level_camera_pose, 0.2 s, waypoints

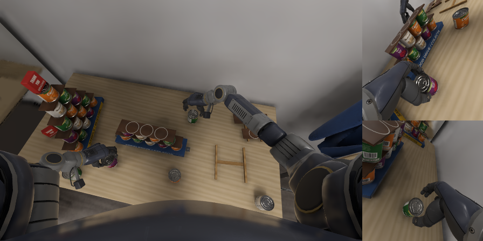R 65 722 419, 0 100 0, -89 0 46, 68, tips 15 5 124, 23 88 126, 6 88 125, -10 40 66, -22 39 59. L -336 748 174, 0 100 0, -73 0 -69, 50, tips 15 -14 124, 24 -79 125, 6 -79 125, -10 -40 63, -21 -39 57. Base. Head 0 63. Camera 811, 0 89 45, 100 0 0
R516681355500600500411500546068t500500500i500500500m500500500r500500500l500500500 L416687294500600500427500431050t500500500i500500500m500500500r500500500l500500500 B500500500 E500500

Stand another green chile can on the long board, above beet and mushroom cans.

Rt500499500i500501500l501500499 L421677293500600500423500437035t503464491i498520496m500519495r500500498l501499498
